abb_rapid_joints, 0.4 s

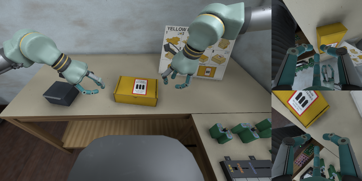R joints 128 39 -120 118 -94 75 -52, 457 -161 181, 17 12 -98, 20 -98 -8, 40, tips 0 -28 147, 24 14 146, -24 14 146. L joints 85 58 -72 121 -103 85 53, 442 163 162, 14 -51 -85, 97 26 0, 24, tips 0 20 146, 18 -10 146, -17 -10 147. Torso joints 284. Base. Head 0 48. Camera 102 -1 517, 67 0 -75, 0 -100 0
T_ROB_R: MoveAbsJ [127.8,39.1,-120.5,118.0,-94.3,75.2,-51.9], vmax, fine, tool0;
T_ROB_R: g_MoveTo 39.9;
T_ROB_R: Set_thumb [0.0,-28.3,147.1];
T_ROB_R: Set_index [24.4,13.7,146.4];
T_ROB_R: Set_middle [-24.0,13.9,146.4];
T_ROB_L: MoveAbsJ [85.0,58.2,-72.3,121.0,-103.2,84.7,52.8], vmax, fine, tool0;
T_ROB_L: g_MoveTo 23.8;
T_ROB_L: Set_thumb [0.0,19.7,146.2];
T_ROB_L: Set_index [17.6,-10.3,146.3];
T_ROB_L: Set_middle [-17.1,-9.6,146.5];
Set_torso [283.7];
Set_base [0.0,0.0,0.0];
Set_head [0.1,48.1];

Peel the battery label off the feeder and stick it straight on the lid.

T_ROB_R: MoveAbsJ [127.9,39.4,-120.5,118.2,-94.3,75.2,-52.0], vmax, fine, tool0;
T_ROB_R: g_MoveTo 40.1;
T_ROB_R: Set_thumb [0.0,-28.4,146.6];
T_ROB_R: Set_index [24.7,13.7,146.5];
T_ROB_R: Set_middle [-23.8,13.7,146.4];
T_ROB_L: MoveAbsJ [85.0,58.1,-72.4,121.1,-103.4,84.8,53.0], vmax, fine, tool0;
T_ROB_L: Set_index [17.3,-11.0,146.5];
T_ROB_L: Set_middle [-17.8,-9.6,147.0];
Set_head [-0.1,48.0];
